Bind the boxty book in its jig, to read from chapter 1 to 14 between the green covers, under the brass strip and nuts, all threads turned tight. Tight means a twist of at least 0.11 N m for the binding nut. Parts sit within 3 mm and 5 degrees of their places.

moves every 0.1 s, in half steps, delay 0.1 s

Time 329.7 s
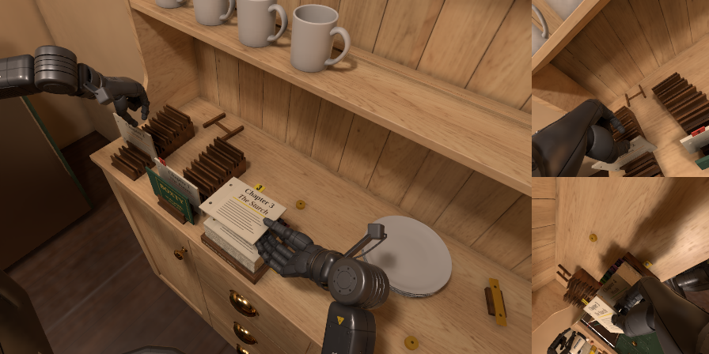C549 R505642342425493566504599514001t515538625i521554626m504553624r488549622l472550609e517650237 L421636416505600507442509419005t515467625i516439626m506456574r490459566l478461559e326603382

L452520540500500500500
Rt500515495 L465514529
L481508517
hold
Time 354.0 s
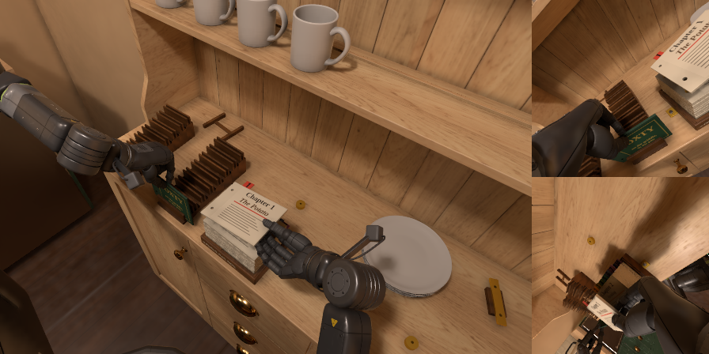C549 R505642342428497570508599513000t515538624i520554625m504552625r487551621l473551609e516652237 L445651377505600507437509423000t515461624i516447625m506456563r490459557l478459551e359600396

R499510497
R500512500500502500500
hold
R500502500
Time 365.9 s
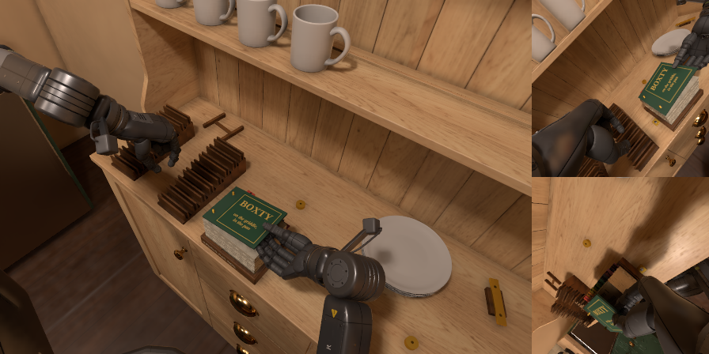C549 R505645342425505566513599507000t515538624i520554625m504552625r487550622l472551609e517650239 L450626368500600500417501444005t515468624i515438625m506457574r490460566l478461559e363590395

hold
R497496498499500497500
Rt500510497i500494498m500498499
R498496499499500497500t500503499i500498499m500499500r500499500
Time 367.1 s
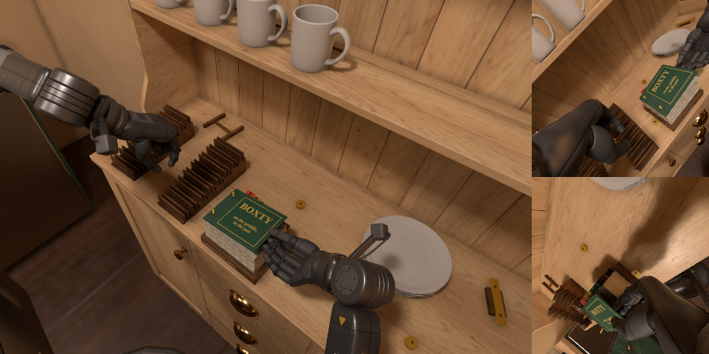C549 R510646337426509566517598506010t514533624i520560626m504558625r487556622l472556609e519648235 L450626368500600500417501444005t515468624i515438625m506457574r490460566l478461559e363590395

R536472470491500474500i500501500m500502500r500505499l500505500
R540460465488502464500t500499500r500506499l500507500
R547452462485502457500
R551448458484502452500
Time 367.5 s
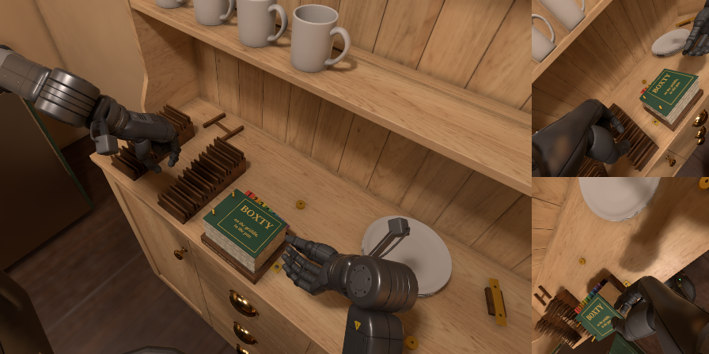C549 R520639330431531565540592498012t514533624i520560626m504560625r487561621l472563609e524638232 L450626368500600500417501444005t515468624i515438625m506457574r490460566l478461559e363590395

R549450459483502453500t501500500m500501501
R541456464486502460500
R531466474488502468500m500501500
R520478481492502477500
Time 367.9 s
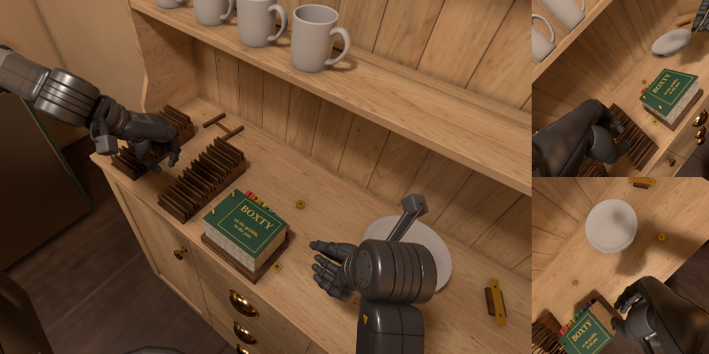C549 R529632323445556561564576488013t515533624i520560626m504561626r487562621l472563609e528627231 L450626368500600500417501444005t515468624i515438625m506457574r490460566l478461559e363590395

R514482487494500485500
hold
R501496498499500497500
hold
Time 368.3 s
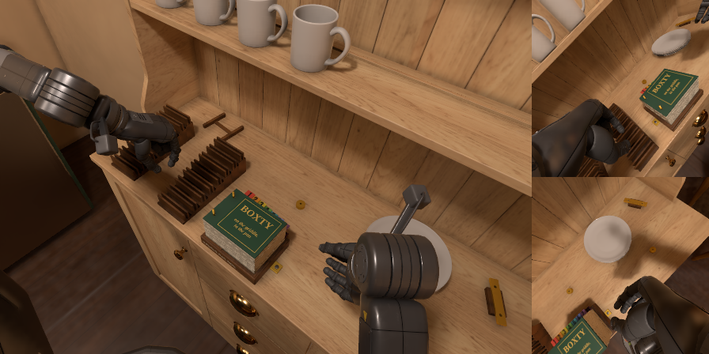C549 R531630321449561560569571486013t515533624i520560626m504561625r487562621l472563609e529625230 L450626368500600500417501444005t515468624i515438625m506457574r490460566l478461559e363590395

R498498499
hold
Lt499505501i499494502
Lt499518503i499479503
Lt500533501i499467501
Lt501537498i500464497
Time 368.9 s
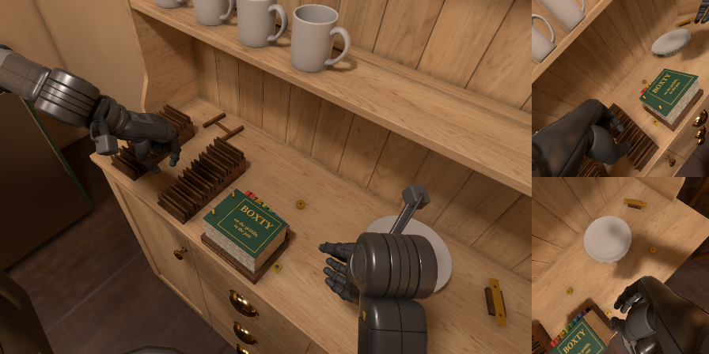C549 R531630321449562560569571486013t515533624i520560626m504561625r487562621l472563609e529625230 L450626368500600500417501444022t514478627i514425628m506457574r490460566l478461559e363590395

Lt501529496i501476495
hold
hold
hold
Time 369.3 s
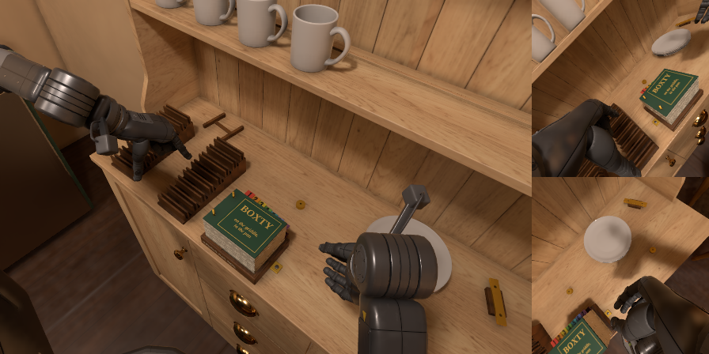C549 R531630321449562560569571486013t515533624i520560626m504561625r487562621l472563609e528625230 L450626368500600500417501444069t515512623i515399625m506457574r490460566l478461559e363590395

hold
Rt499495501i500507501m500497498r501499500
Rt499482503i499522503m501486486r501489492l502495498
Rt500466501i497536500m501482468r502478474l506482487
Rt501462498i495536497m501488459r502480458l507476470
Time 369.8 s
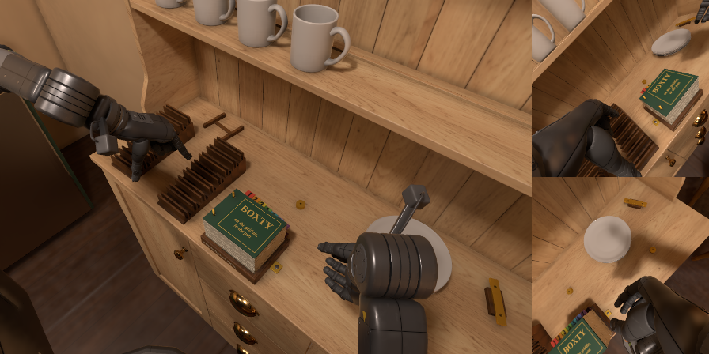C549 R531630321449562560569571486025t514523627i520575628m505552617r488555617l473560608e529625230 L450626368500600500417501444070t515513623i515399625m506457574r490460566l478461559e363590395

Rt501471496i496524495m501497467r501492458l504482456
Rm501501482r500499471
Rm501500492r500501487l500500484
Rl500501495
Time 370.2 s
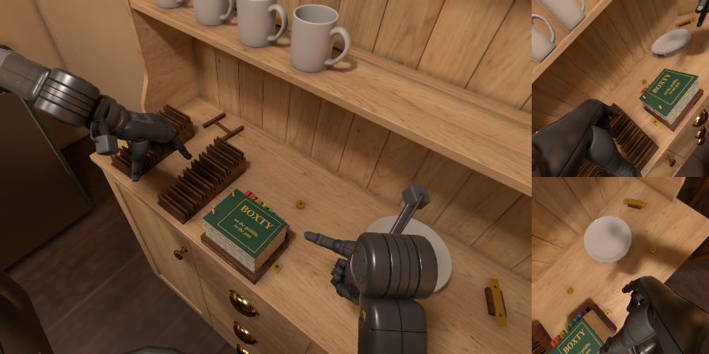C549 R531630321449562560569571486071t515489623i516605624m506544577r489540569l479538564e529625230 L450626368500600500417501444070t515513623i515399625m506457574r490460566l478461559e363590395

Rr501500498l500501497
B500499502
Rr500500499 B500496513
B501491530
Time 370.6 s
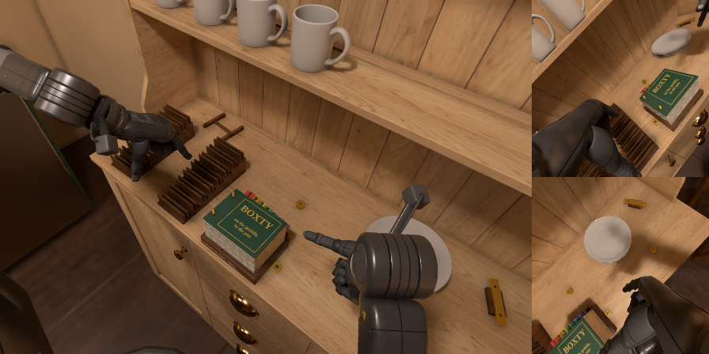C549 R531630322449562560569571486072t515488623i516605623m506544575r490540566l478539560e529625232 L450626368501600500417501444070t515513623i515399625m506457574r490460566l478461559e361590394

B502485547
B503481559
B504479564
B504480564
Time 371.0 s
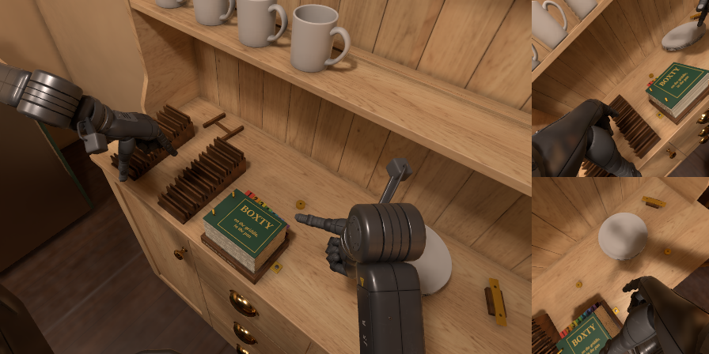C549 R527630335441562552570571496072t515487623i516605623m506544574r490540566l478539560e540625247 L440626369500600500426501432070t515513623i515399625m506457574r490460566l478461559e348590381

B503482556
B502487543
B501492526
hold
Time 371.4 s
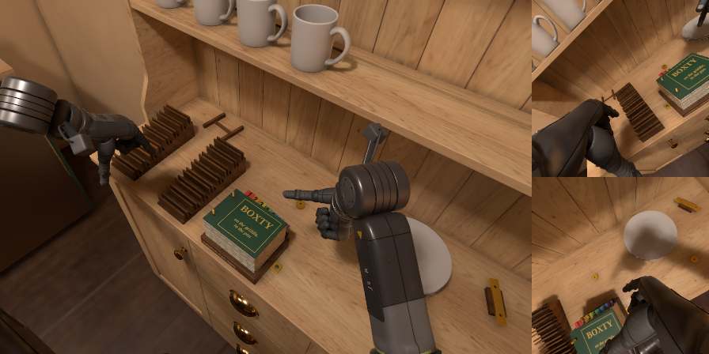C549 R523630348433561542570571507072t515488623i516605623m506544574r490540566l478539560e547625261 L431626368500600501438501422070t515513623i515399625m506457574r490460566l478461559e339590368

hold
hold
hold
hold
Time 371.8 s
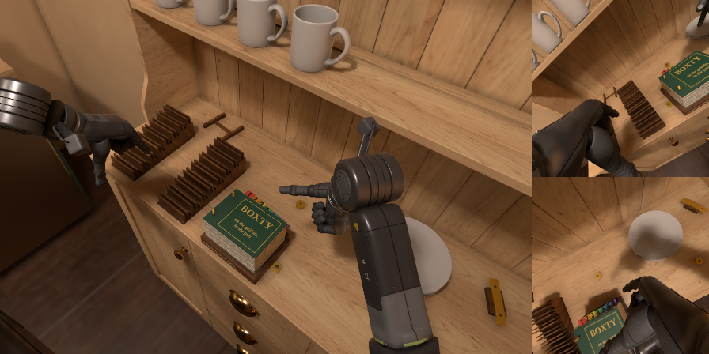C549 R522630349433562542570571507072t515487623i516605623m506544574r490540566l478539560e547625261 L430626368500600500438501421070t515513623i515399625m506457574r490460566l478461559e339590368

hold
hold
hold
hold
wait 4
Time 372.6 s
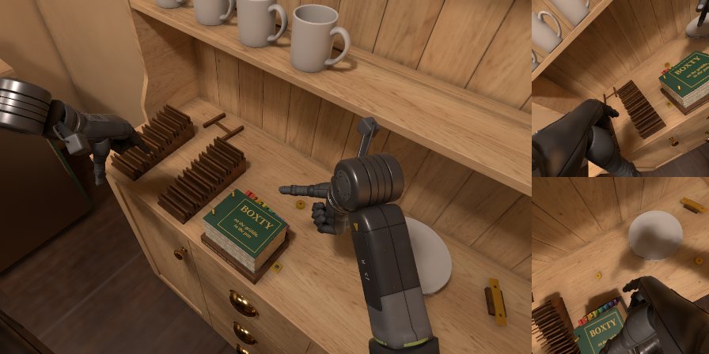C549 R522630349433562542570571507072t515488623i516605623m506544574r490540566l478539560e547625261 L430626368500600500438501421070t515513623i515399625m506457574r490460566l478461559e339590368

hold
R506500481500502496500t500503501i500490502e508490477 L505506503505502496500t500497501i500502500
R515504458498504492500t500509502i500484501e518482448 L513514510508506491500t500491501i500508500
R528508431497506485500t500511501i500483495e521482422 L522524515513510485500t500489501i500510500
R537512411496508482500t500512500i500486488 L531534522519514479500t500488500
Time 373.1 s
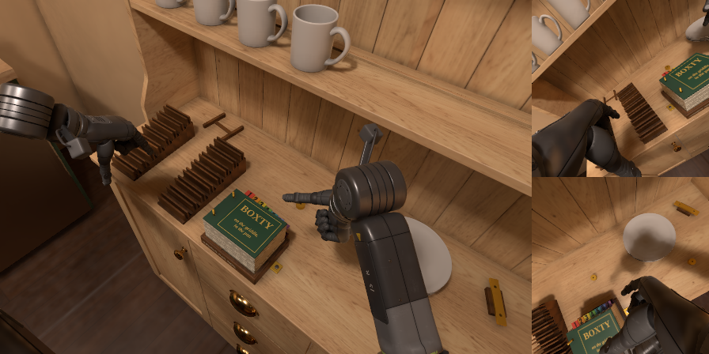C549 R525632341438566543574567505056t515495625i516589624m506544574r490540566l478539560e550622252 L433629371506600505435508424057t516504624i515408626m506457574r490460566l478461559e337593368

R551510405496508479500t500509498i501488484 L545548535527520469500t500490498i500508491
R563510409495508476500t500509493i501489488 L553562544532524463500t500489492i500511484
R576508426495510476500t500512486i501490494 L556566548533524461500t500487483i501510483
R589504440495510476500t501511484i501490498 L555566549533524461500t500490485i501509490
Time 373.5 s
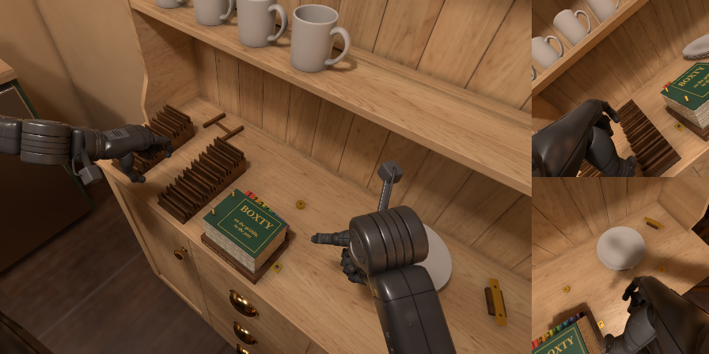C549 R539634323452576545584554498035t516509618i517574608m506544574r490540566l478539560e551618232 L445641380531592523430538439035t516490617i516421611m506457574r490460566l478461559e334605367

R599502455495510476500t500511488i500495500 L550560542530522467500t500491489i500503496
R603498464495510476500t501510494i500496500 L539550533525518473500t500497496i500503499
R605498470495510476500t501510498 L528532523517514478500t500497499i500504500
R606498471495510476500t500500499i501496499m500500499l501500499 L518522517512510486500t500499500i500501500
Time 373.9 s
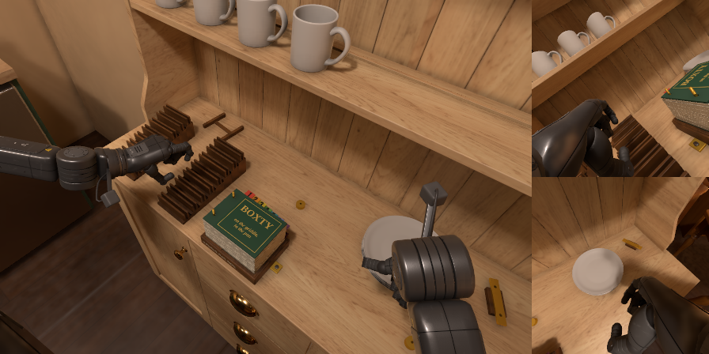C549 R560635315469584544591539490018t517522606i517568608m506544574r490540566l478539560e550615223 L454651387552579532433561457026t516482606i516426608m506457574r490460566l478461559e335618366

R607504473495510476500t500497500i500499500m499500500l501500500 L508510509507504492500t500496499i500503499m500500499r500500499l501499499
R607510478497510477500t500500501m499500500 Lt501496500i500501500m500499500r500500501l501500500
R604522487497510477500t500502500m500500501 Lt500499500i500503500r500500499
R601532495497508480500t500504500i500501500 L498498499i500501500m500500501r500500501l500500501
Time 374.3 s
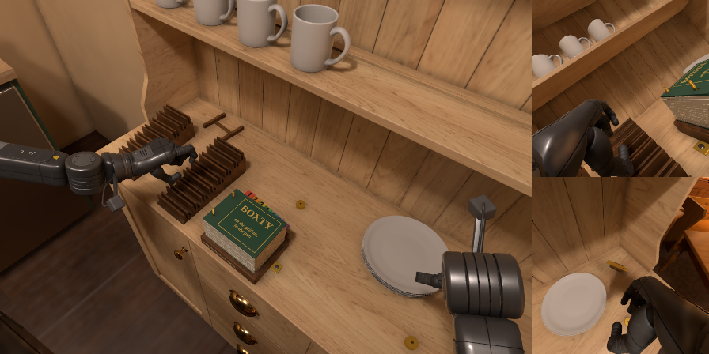C549 R584638310485589543595524483018t517523607i517567608m506544574r490540566l479539560e550614220 L456652388555576533434564461021t516478606i517428608m506456574r490460566l479461559e335620366

R595546508496508482500t500501499i500499499m501500500 Lt500500499i500502500
R591556515498508483500t500504499i500496499m500500498r500501498l500500498 Lt501499500i500499500
R584566522499506486500t500501500i500499500m500500499r500501500l500499500
R582568526498504487500t500503500i500498500m500500499r500500499l500500499 Li500499500
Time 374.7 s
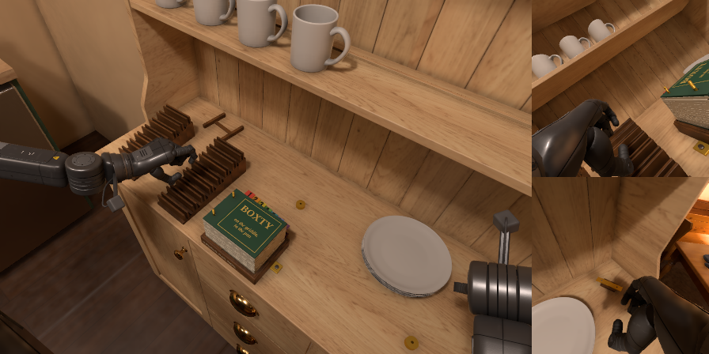C549 R604649312497591542597513478013t517526606i518565607m506543573r490541565l479539559e550618226 L456652388555577533435564460020t517478606i517429608m506457575r490460566l479461560e335620366

R580572529498506487500t501501501i500503501m500500501r500500501l500500501
R578572528498506487500
R577570527500506488500r500500501
R570562526500504488500
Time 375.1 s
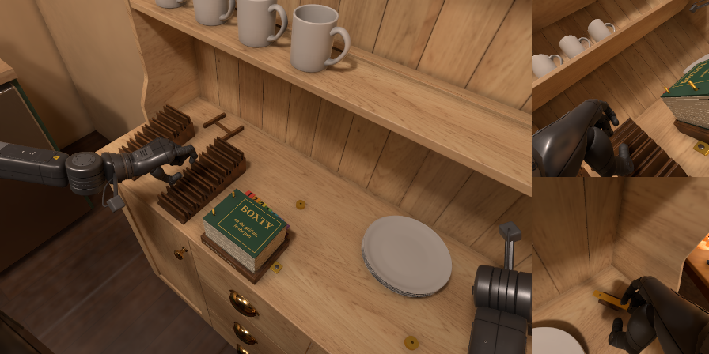C549 R622664317505592540597505475014t518527607i518568608m506543574r490540566l478539560e550625238 L456652388555577533435564460020t517478606i517428608m506457575r490460566l479461560e335620366

R551546520500504491500
R531530515499502493500
R514512508500502496500
hold
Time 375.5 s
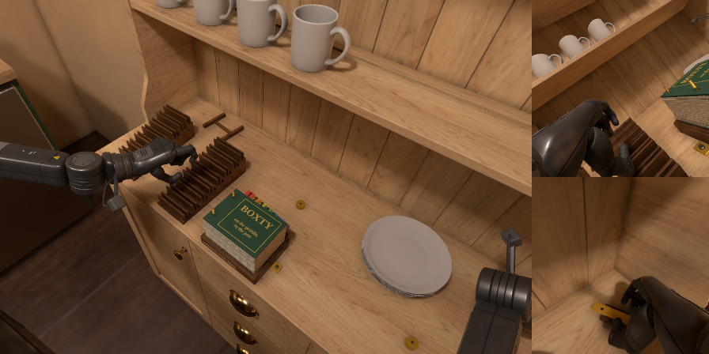C549 R630672319510592539596501473014t518527607i518568608m506543574r490540566l478539560e549627247 L456652389555577533434564460020t517478606i517428608m506457575r490460566l479461560e335620366

hold
hold
R497498501
hold
L497500501
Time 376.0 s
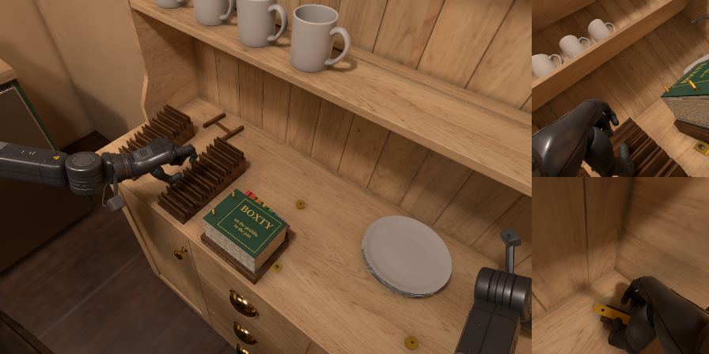C549 R630672320510591539596501473014t518527607i518568608m506543574r490540566l478539560e549627247 L456652389555577533435564460020t517478606i517428608m506457575r490460566l479461560e335620366

hold
L496498500
hold
hold
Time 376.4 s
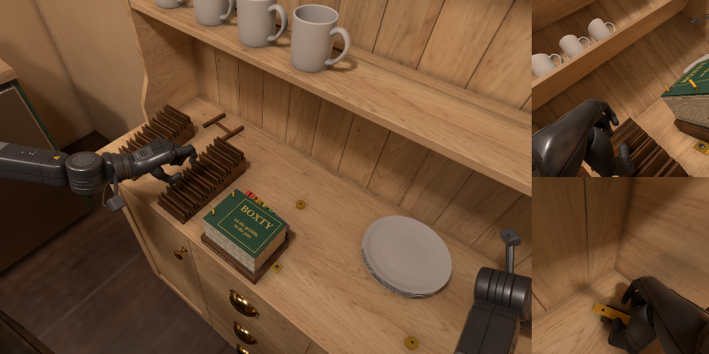C549 R630672320510591539596501473014t518527607i518568608m506543574r490540566l478539560e549627247 L456652389555577533435564460020t517478606i517428608m506457575r490460566l479461560e335620366

hold
R498508499501500498500i500499500
R500520500501498498500
R500526500
R500524500500498500500
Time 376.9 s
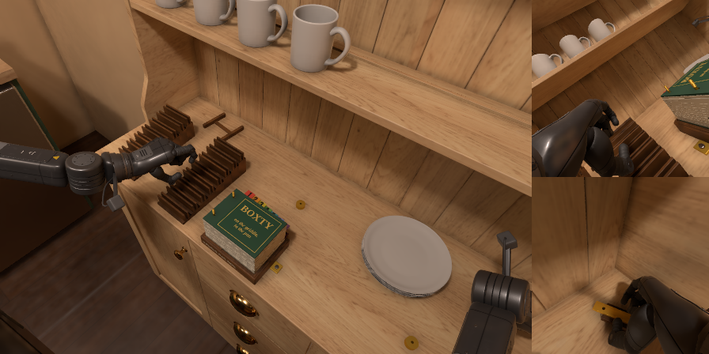C549 R630675320511591540596500474013t518527607i518567608m506543574r490540566l478539560e548629248 L456652389555577533435564460020t517478606i517428608m506457575r490460566l479461560e335620366

R498516499
hold
R497496498501500498500
hold
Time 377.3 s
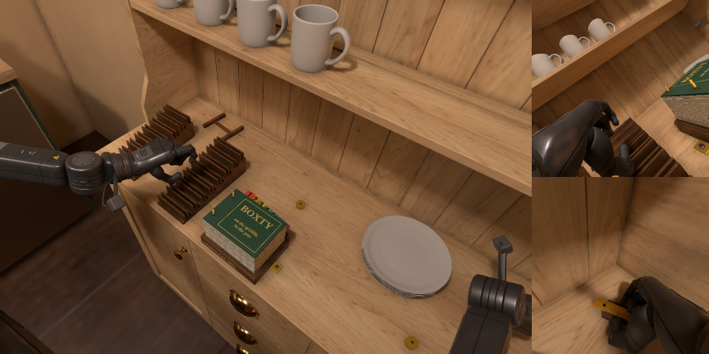C549 R630678320511591540597500474013t518527607i518567608m506543574r490540566l478539560e548630248 L456652389555577533435564460020t517478606i517428608m506457575r490460566l479461560e335620366

R498496499
hold
R497498501
R498500499
R498502499
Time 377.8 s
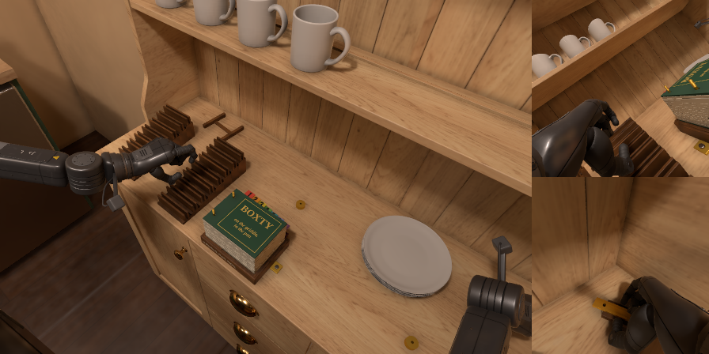C549 R630678320511591540597500474013t518527607i518567608m506543574r490540566l478539560e548630248 L456652389555577533435564460020t517478606i517428608m506457575r490460566l479461560e335620366

R498502499
Rt499500500
R498502499t500503500i500497500
Rt499505500i500495500
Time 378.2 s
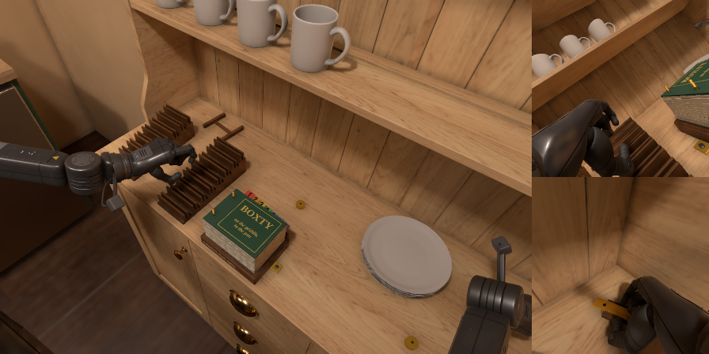C549 R630678320511591540597500474013t518527606i518566608m506543574r490540566l478539560e548630248 L455652389555577533435564460020t517478606i517428608m506457575r490460566l479461560e335620366

Rt500505500
Ri500495500
R498504499i501495500
Rt500501500
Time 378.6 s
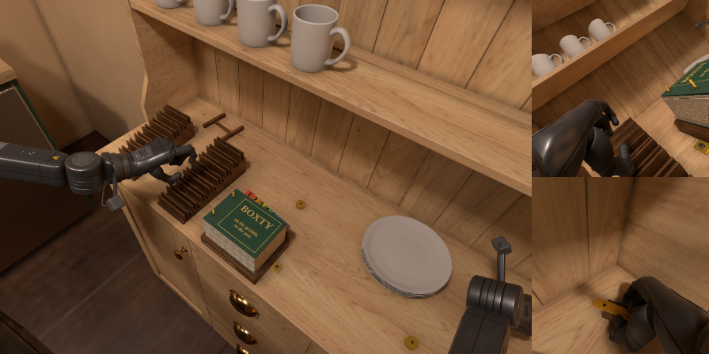C549 R631678320511591540597500474006t518531606i518561608m506543574r490540566l478539560e548630248 L455652389555577533435564460020t517478606i517428608m506457575r490460566l479461560e335620366

Rt499499499i500499499
Rt499502498i500497498m500500498r500500498l501500498
R498502499m500500497r500500497
R497502498t500505499i501495499m500500497l501500497
Rm500500497r500500497
Rt500505498i501493498m500500497r500500497l500500497
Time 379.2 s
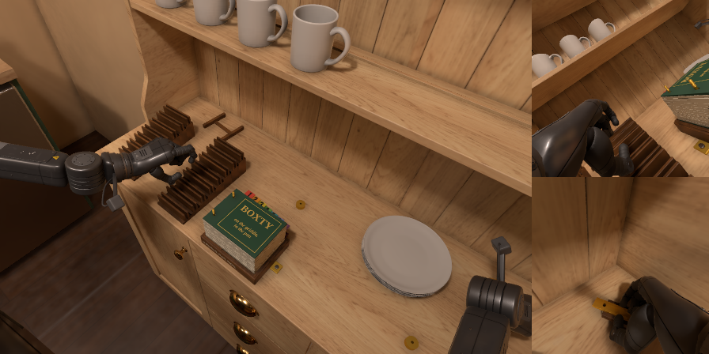C549 R630678320511591540597499474005t518532606i518561608m506544571r490540563l479539557e548630248 L455652389555577533435564460020t517478606i517428608m506457575r490460566l479461560e335620366

Rt500506498i501492497m500500497
Rt500507497m500500497r500500497l500500498
Ri501491496m500500497l501501498
R498496499t500508496m500500497r500501497l501501498
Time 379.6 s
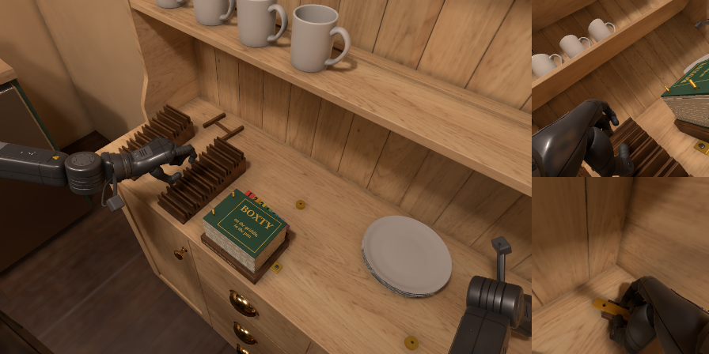C549 R630678320511591540597499474005t518532606i518561608m506544567r490540560l479539554e548630248 L455652389555577533435564460020t517478606i517428608m506457575r490460566l479461560e335620366

R498492499
R498484499m500501498l500501498
R498470499t500506497i501493496m500501498r500501498
R493458501t500503498i501495497
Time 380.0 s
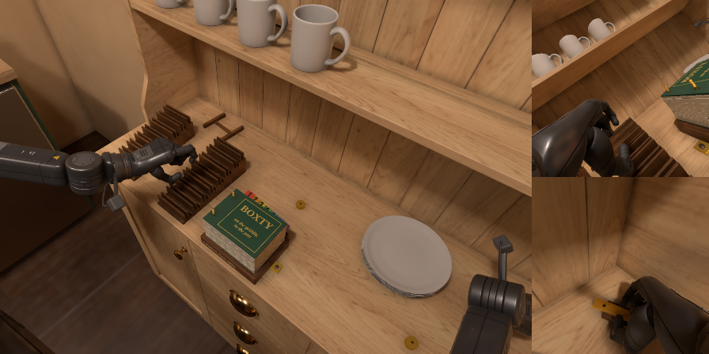C549 R631676320511591540597500474005t518532607i518560608m506544564r490541557l479541552e548629247 L456652389555577533434564460020t517478606i517428608m506457575r490460566l479461560e335620366

R474450506500502500500i501495498r499502499l500501500
R450446511500504500500t500504498
R426442520500506500500t500505497i501493497
R414442522500506500500t500506497i501493496l500500499
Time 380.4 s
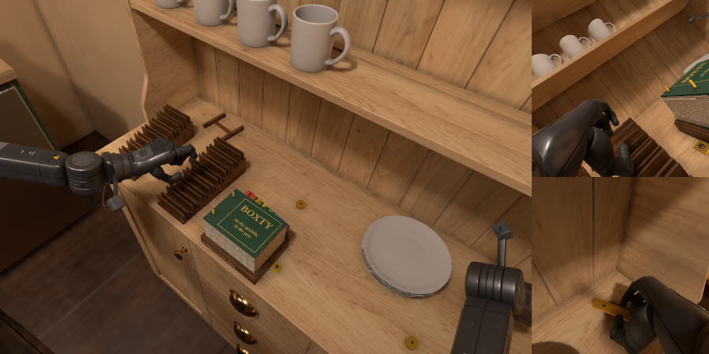C549 R622665322512591540596500472005t518532607i518560608m506545563r490543557l478542552e550626243 L456652389555577533435564460020t517478606i517428608m506457575r490460566l479461560e335620366

R405440526500506500500t501507497i502492496
R403440525500508500500t501508496i502491495
R399444528499508502500r500500499
R399452528499508502500
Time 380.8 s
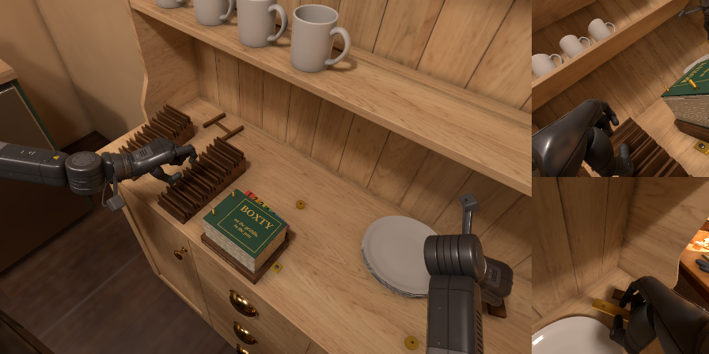C549 R603654328515591539594499466005t518532607i519560608m506545563r490543556l478542551e550624242 L456652389555577533435564460020t517478606i517428608m506457575r490460566l479461560e335620366

R396462529499508502500
R394470529500508500500
R390478532500508500500e499486538
R388486531499508502500e501468542
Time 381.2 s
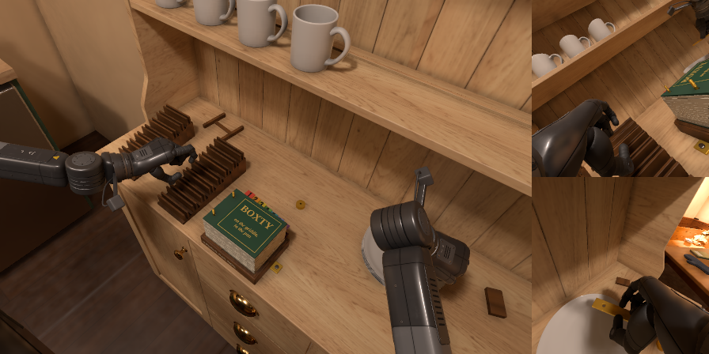C549 R581648334517591538592499461005t518532607i518560608m506545563r490543556l478542551e550624249 L456652389555577533435564460020t517478606i517428608m506457575r490460566l479461560e335620366

R388490531499508502500e499462550
R388496531499508502500e495464557
R388498531500508500500e491462564
R391498530500508500500e486458570
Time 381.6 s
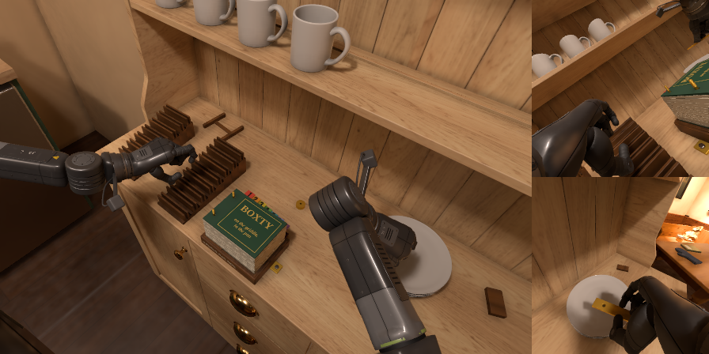C549 R559647341519591537590499455005t518532607i518560608m506545563r490543556l478542551e549616260 L456652389555577533435564460020t517478606i517428608m506457575r490460566l479461560e335620366

R391496530499508502500e480450576
R391496530499508502500e474436579
R389498529499508502500e462428584
R390496527500510500500e452428585
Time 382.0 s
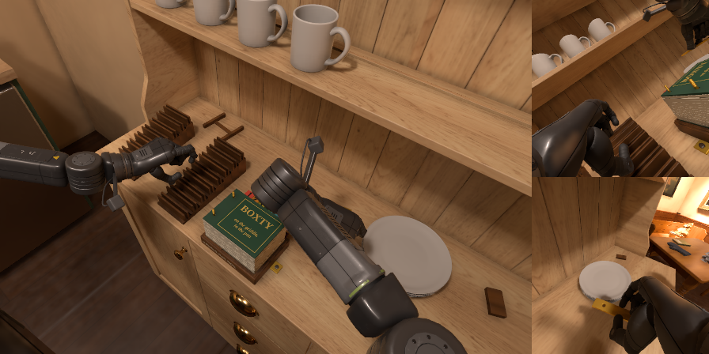C549 R536647347521591535587499450005t518532607i518560608m506545563r490543556l478542551e543604277 L455652389555577533435564460020t517478606i517428608m506457575r490460566l479461560e335620366

R393496527500510500500e444438583
R393500527499508502500e440456578
R392496528501508503500e427458580
R392498528501508503500e420460576
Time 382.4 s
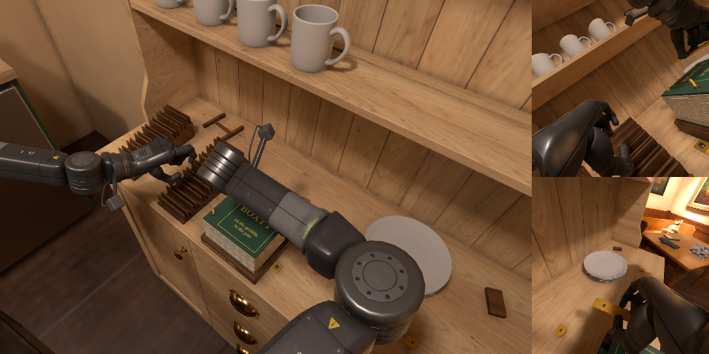C549 R514647353523591534583499445005t518532607i518560608m506545563r490543556l478542551e530593294 L455652389555577533435564460020t517478606i517428608m506457575r490460566l479461560e335620366

R392496528500508500500e410454569
R393496527500508500500e403450562
R396498526500508500500e395452555
R403494525502508501500e409484547
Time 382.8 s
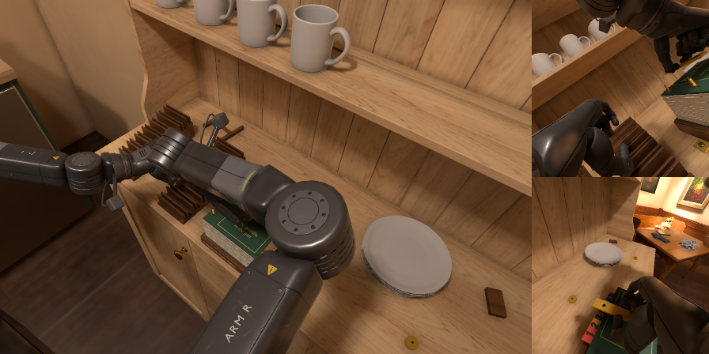C549 R491647360526591533580499439005t518532607i518560608m506545563r490543556l478542551e510583308 L455652389555576533435564460020t517478606i517428608m506457575r490460566l479461560e335620366

R426498518499506502500e441522535
R450500511e463530525
R478498506e480512511
R494498499502500501500
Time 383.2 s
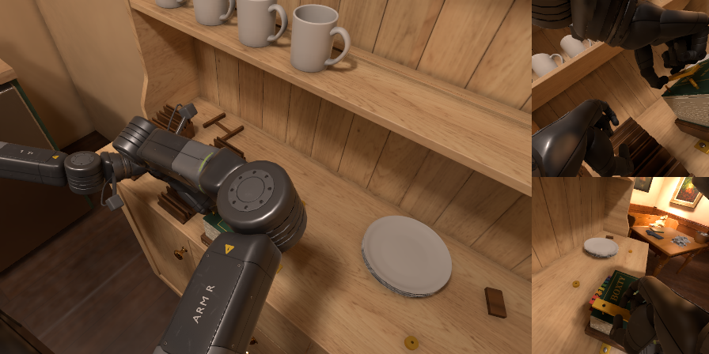C549 R480647363526591531578499437005t518532607i518560608m506545563r490543556l478542551e501587313 L455652389555577533435564460020t517478606i517428608m506457575r490460566l479461560e335620366

hold
hold
R501504494
R504510493503498499500e506514501
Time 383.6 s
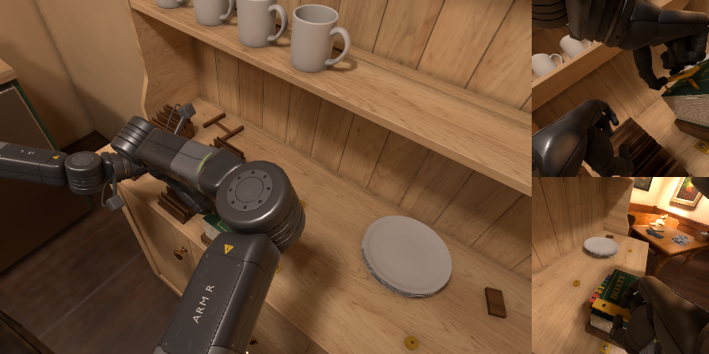C549 R480647363526591532578500437005t518532607i518560608m506545563r490543556l478542551e501587313 L455652389555576533435564460020t517478606i517428608m506457575r490460566l479461560e335620366

R504510493e505518503
R503504495
hold
R502500497
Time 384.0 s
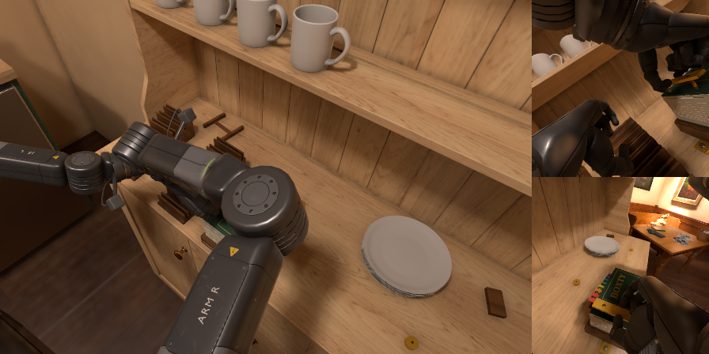C549 R480649362526591533578500438005t518532607i518560608m506545563r490543556l478542551e502589313 L455652389555576533435564460020t517478606i517428608m506457575r490460566l479461560e335620366

hold
R501500498
hold
R498498499
hold
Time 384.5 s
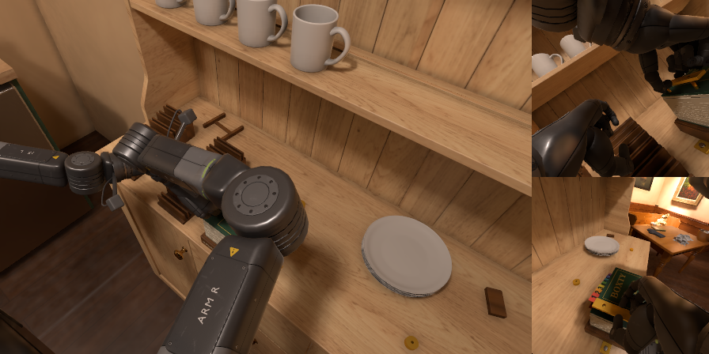C549 R480649363526591533578500438005t518532607i518560608m506545563r490543556l478542551e502589313 L455652389555577533435564460020t517478606i517428608m506457575r490460566l479461560e335620366

R498498496
R499498493
R501500494
hold
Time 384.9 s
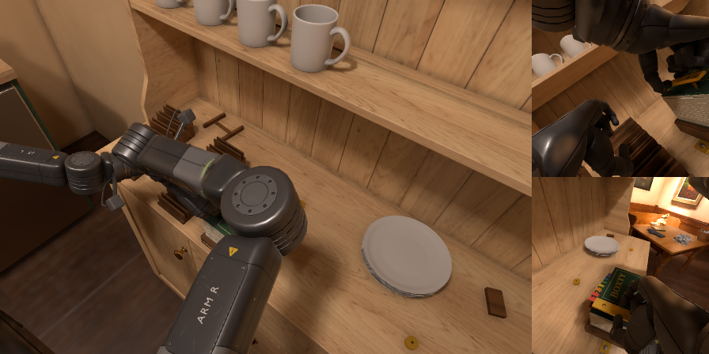C549 R480649362526591533578500438005t519532607i519560608m506545563r490543556l478542551e502589313 L455652389555577533435564460020t517478606i517428608m506457575r490460566l479461560e335620366

R502500497
R502500497
R501502498
hold
hold
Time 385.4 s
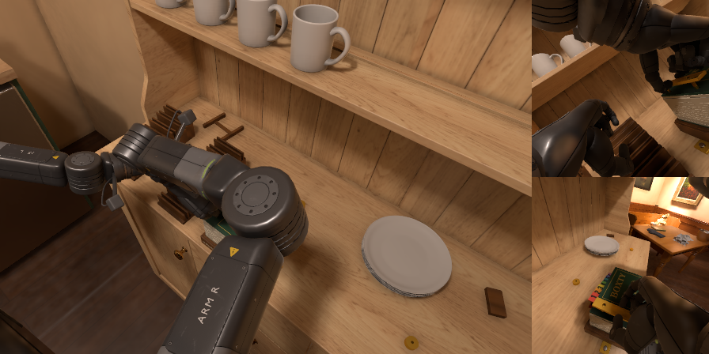C549 R480650362526591533578500438005t519532607i519560608m506545563r490543556l478542551e502589313 L455652389555577533435564460020t517478606i517428608m506457575r490460566l479461560e335620366

hold
R499504497501500498500
R499512497
R499518497
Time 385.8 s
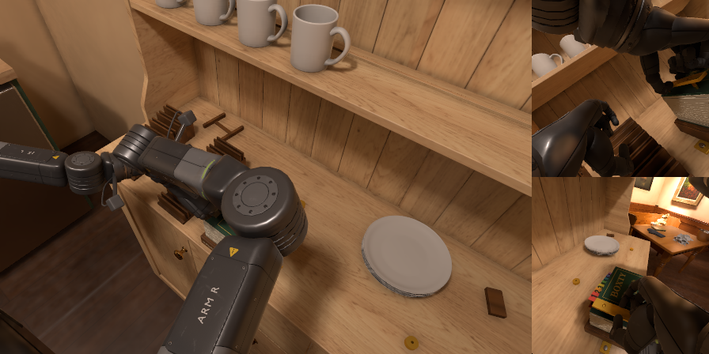C549 R480651362527590533578499438005t519532607i519560608m506545563r490543556l478542551e502590313 L455652389555576533435564460020t517478606i517428608m506457575r490460566l479461560e335620366

R501518498t500506497i501493497e500524504
Rt500502499i500498499
Rt500499500i500501500
Rt500498500
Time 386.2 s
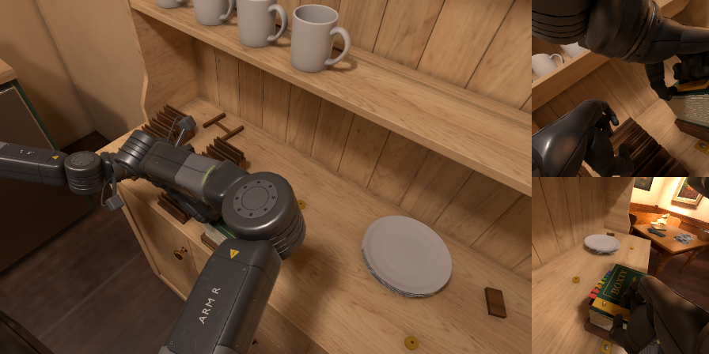C549 R480653362527590533578499438005t519532606i518561608m506545563r490543556l478542551e502593314 L455652389555576533435564460020t517478606i517428608m506457575r490460566l479461560e335620366

Rt500497501i500502500
Rt500497501i500502500
Rt499494501i499507500m500500502r500499501l500499501
R500498496t498492501i498509500m500499506r500499502
